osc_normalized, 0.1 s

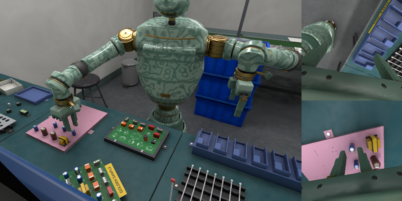R 554 -352 53, -1 0 -100, 97 -24 -1, 28. L 405 311 171, -1 0 -100, 100 1 -1, 110. Base. Camera 1070 102 574, -82 -17 -54, -21 98 2

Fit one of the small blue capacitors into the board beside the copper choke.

[0.000, 0.000, -0.044, 0.000, 0.000, 0.000, 0.50, 0.000, 0.000, 0.000, 0.000, 0.000, 0.000, -1.00, 0.000, 0.000, 0.000]
